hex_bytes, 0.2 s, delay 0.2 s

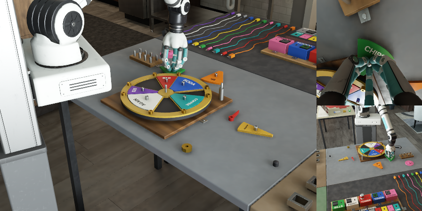R 43 690 1523, -11 99 -11, 87 4 -49, 13, tips 0 -14 147, 14 -4 147, 9 13 147, -8 12 147, -15 -5 147. Base. Camera 725, -1 50 87, 100 2 0

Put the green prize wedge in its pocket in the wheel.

800800800800800800FFF8007EF7FD8187F47F58068187F480080080081180B801800800800
